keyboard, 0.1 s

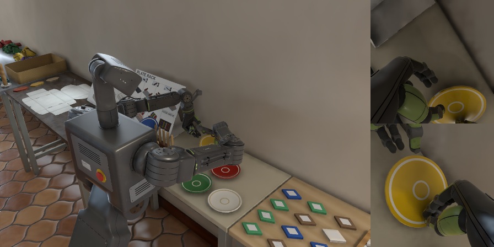R 131 978 1430, -9 100 3, 32 0 95, 0, tips 15 43 124, 23 50 125, 6 51 124, -10 42 60, -21 41 54. L 48 922 1525, 58 71 -39, 47 -69 -55, 40, tips 15 -19 124, 24 -74 125, 7 -74 125, -9 -41 66, -21 -39 59. Base. Camera 998, -2 49 87, 100 3 0

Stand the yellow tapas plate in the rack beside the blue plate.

R> ring 1 0 -1 L> x1
